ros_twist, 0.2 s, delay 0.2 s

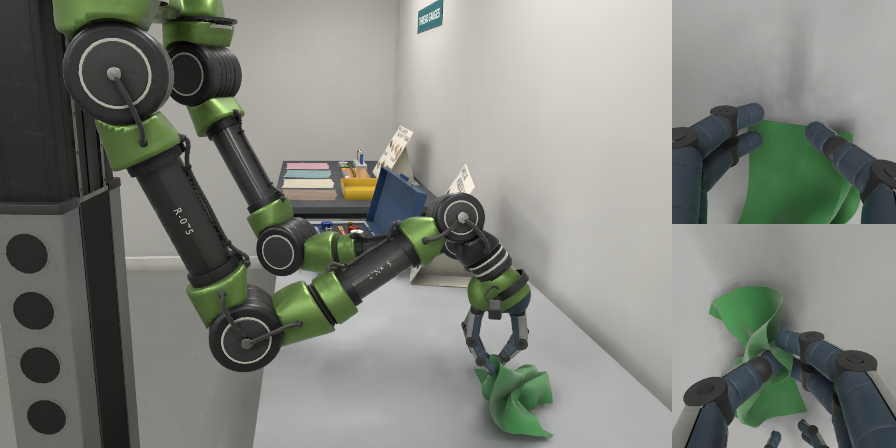R 594 -144 926, 0 0 -100, -97 22 0, 0, tips 0 -4 145, 12 2 146, -12 3 148. L 643 39 858, 0 1 -100, 100 -2 0, 31, tips 0 25 145, 12 -23 147, -12 -23 147. Base. Camera 355 -984 1351, -1 97 -24, 100 1 1

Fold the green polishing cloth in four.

right_twist: {linear: {x: 0.000, y: 0.000, z: 0.000}, angular: {x: 0.00, y: 0.00, z: 0.00}}
right_gripper: {position: 0.000}
right_thumb: {thumb_x: 0.000, thumb_y: 0.000, thumb_z: 0.000}
right_index: {index_x: 0.000, index_y: 0.000, index_z: 0.000}
right_middle: {middle_x: 0.000, middle_y: 0.000, middle_z: 0.000}
left_twist: {linear: {x: 0.000, y: 0.000, z: 0.000}, angular: {x: 0.00, y: 0.00, z: 0.00}}
left_gripper: {position: 0.031}
left_thumb: {thumb_x: 0.000, thumb_y: 0.000, thumb_z: 0.000}
left_index: {index_x: 0.000, index_y: 0.000, index_z: 0.000}
left_middle: {middle_x: 0.000, middle_y: 0.000, middle_z: 0.000}
cmd_vel: {linear: {x: 0.000, y: 0.000}, angular: {z: 0.00}}
